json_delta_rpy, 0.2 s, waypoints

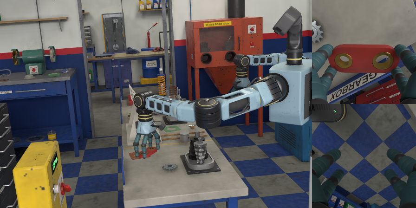R 413 -220 1003, 0 0 -100, 100 1 0, 66, tips 19 -41 131, 19 41 131, -19 42 131, -19 -41 131. L 489 486 942, 1 0 -100, -14 99 0, 88, tips 19 52 131, 19 -53 132, -19 -52 132, -19 52 132. Base. Camera -544 1620 1517, 63 -74 -24, -77 -64 -7

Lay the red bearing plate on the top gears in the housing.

{"right": {"position": {"x": -0.1, "y": -0.1, "z": 0.1}, "grip": 0.60, "thumb": {"thumb_x": 0.0, "thumb_y": -0.8, "thumb_z": 0.0}, "index": {"index_x": 0.0, "index_y": 0.9, "index_z": 0.0}, "ring": {"ring_x": 0.0, "ring_y": -0.5, "ring_z": 0.0}}, "left": {"position": {"x": -9.9, "y": -31.1, "z": 19.1}, "rotation": {"roll": -0.5, "pitch": 0.3, "yaw": -18.0}, "grip": 0.66, "thumb": {"thumb_x": -0.6, "thumb_y": -13.0, "thumb_z": 1.0}, "index": {"index_x": 0.0, "index_y": 21.4, "index_z": 0.6}, "middle": {"middle_x": 0.0, "middle_y": 21.1, "middle_z": 0.5}, "ring": {"ring_x": 0.0, "ring_y": -21.4, "ring_z": 0.3}}}
